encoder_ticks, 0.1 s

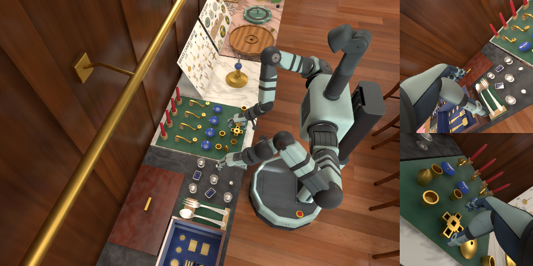R joints 121 -12 44 120 54 24 41, 425 -25 71, 0 0 -100, 100 -9 0, 80, tips 13 -7 104, 20 85 106, 5 85 105, -8 34 56. L joints 170 70 47 115 83 -11 -50, 424 370 355, 0 0 -100, -100 -1 0, 81, tips 13 10 103, 18 -89 104, 3 -89 105, -11 -90 102. Torso joints 718. Base. Camera 437 887 1344, 12 -55 -83, -98 -19 -2
3429,1912,2548,3415,2667,2323,2512,80,13,-7,104,20,85,106,5,85,105,-8,34,56,3985,2847,2587,3355,2997,1920,1480,81,13,10,103,18,-89,104,3,-89,105,-11,-90,102,718,0,0,2048

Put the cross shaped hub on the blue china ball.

3420,1908,2549,3410,2674,2328,2511,80,13,-7,105,20,84,106,5,85,105,-8,34,55,3985,2849,2587,3355,2997,1921,1480,81,13,10,103,18,-89,104,3,-89,105,-11,-90,102,718,0,0,2048
